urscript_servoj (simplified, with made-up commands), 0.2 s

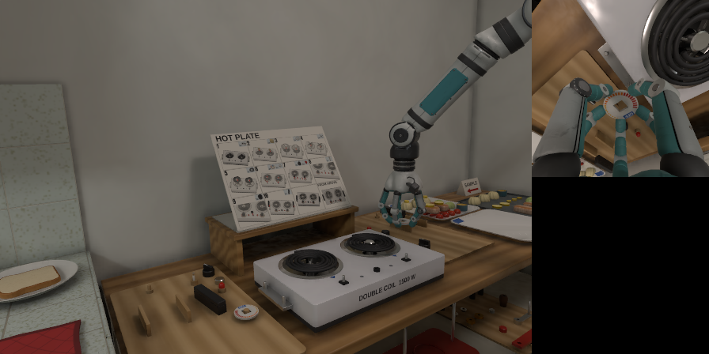R joints -24 27 110 -1 42 23, 519 200 116, 1 0 -100, 100 1 1, 49, tips 0 -32 146, 31 -10 146, 20 26 146, -19 26 147, -30 -10 146. Torso joints 694. Base. Camera -168 1035 446, 86 -48 -18, -49 -87 -5
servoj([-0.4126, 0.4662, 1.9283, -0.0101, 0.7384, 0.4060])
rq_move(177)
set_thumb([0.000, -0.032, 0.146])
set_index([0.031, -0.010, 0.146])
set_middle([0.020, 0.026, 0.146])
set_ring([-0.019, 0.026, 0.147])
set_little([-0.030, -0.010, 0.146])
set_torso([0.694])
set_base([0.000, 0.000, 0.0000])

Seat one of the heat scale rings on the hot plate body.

servoj([-0.5210, 0.4282, 1.9733, -0.0044, 0.7358, 0.5100])
rq_move(201)
set_thumb([0.000, -0.022, 0.143])
set_index([0.019, -0.006, 0.142])
set_middle([0.012, 0.016, 0.142])
set_ring([-0.011, 0.015, 0.142])
set_little([-0.017, -0.006, 0.141])
set_base([0.000, 0.000, 0.0001])
